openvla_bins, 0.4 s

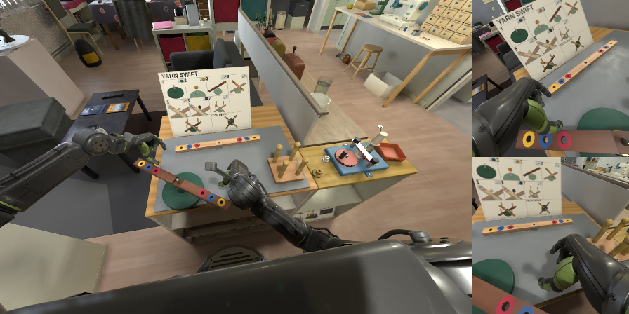R -39 71 593, -47 36 81, 40 -73 55, 39, tips 15 10 124, 15 84 126, 6 44 74, -10 40 65, -21 39 59. L -307 -11 637, 33 59 73, -11 80 -59, 39, tips 15 -10 124, 15 -83 126, 6 -43 74, -10 -40 64, -21 -39 59. Head -9 53. Camera 624, 0 -60 -80

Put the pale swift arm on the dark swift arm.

155 77 170 129 106 97 103 128 128 128 128 128 128 128 128 128 128 128 129 128 128 128 171 108 158 127 110 103 102 128 128 128 128 128 128 128 128 128 128 128 129 128 128 128 128 128
